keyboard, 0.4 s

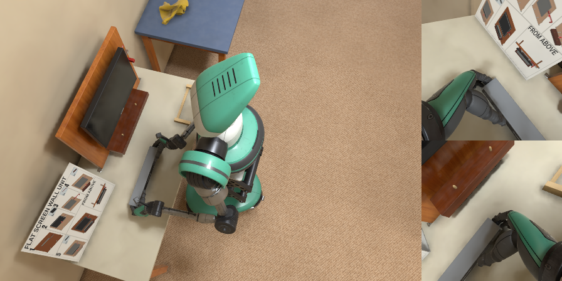R -333 1519 516, -61 63 -49, -21 47 86, 96, tips 15 -8 124, 21 104 124, 4 103 125, -12 102 121, -28 101 104. L -406 1523 256, -32 65 69, 62 -41 67, 95, tips 15 8 124, 21 -102 125, 4 -102 125, -12 -102 122, -27 -100 105. Base. Camera 2302, -2 93 36, 100 2 0

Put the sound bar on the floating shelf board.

R> a1 r1 s6 x11 index 1 -1 1 L> d2 w7 x11 index 0 -1 0 middle 0 1 0
